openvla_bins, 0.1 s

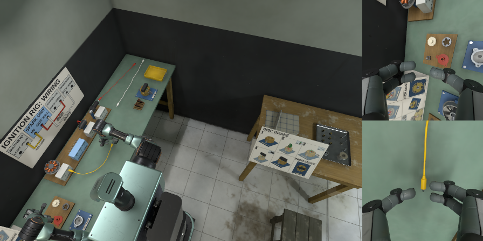R -497 159 1536, 1 52 85, -99 -9 7, 23, tips 0 -21 129, 12 19 131, -12 20 131. L -727 488 1125, -42 13 90, 84 44 33, 23, tips 0 21 129, 12 -19 131, -12 -19 131. Base. Camera 1433, -1 -52 -85

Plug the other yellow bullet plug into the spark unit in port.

127 132 134 128 128 128 47 128 128 128 128 128 128 128 128 128 128 128 128 128 128 128 46 128 128 128 128 128 128 128 128 128 128 128 128
